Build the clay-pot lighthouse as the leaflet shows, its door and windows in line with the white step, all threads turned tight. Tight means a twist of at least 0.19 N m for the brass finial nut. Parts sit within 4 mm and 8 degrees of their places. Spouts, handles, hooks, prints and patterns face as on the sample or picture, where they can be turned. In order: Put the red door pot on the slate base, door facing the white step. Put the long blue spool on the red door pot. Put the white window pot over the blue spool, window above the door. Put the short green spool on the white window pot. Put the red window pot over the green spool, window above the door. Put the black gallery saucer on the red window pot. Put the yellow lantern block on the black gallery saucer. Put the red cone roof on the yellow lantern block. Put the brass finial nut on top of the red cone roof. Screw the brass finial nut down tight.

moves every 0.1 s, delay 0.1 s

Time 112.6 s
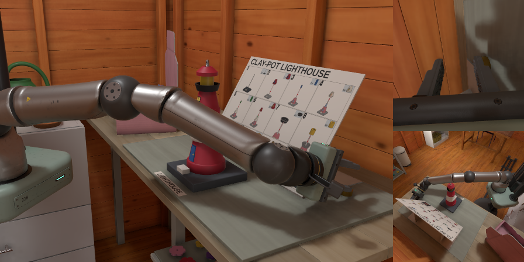C517 R587582442584531545472595486040e460542457

R515502514
R512502509
R508502505
R504504502
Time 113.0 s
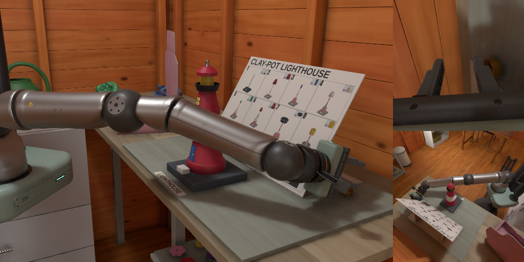C517 R592583447584531545472595485040e461550457

R501506501
hold
R500502500
hold
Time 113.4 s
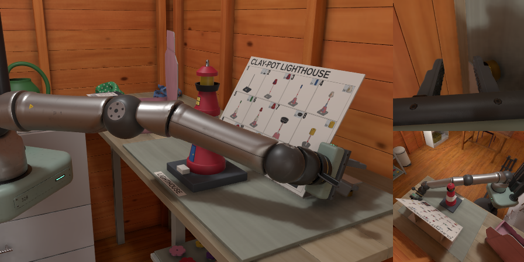C517 R593584448584531545472595486040e461553457

hold
R498502499
R495502497
R490502495500498500500
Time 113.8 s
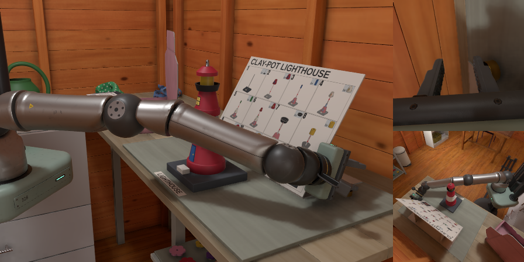C517 R592584447584531545473595486040e461552457

R486502493500497500500
R482502490500495500500
R479502489500492500500
R477502487500491501500
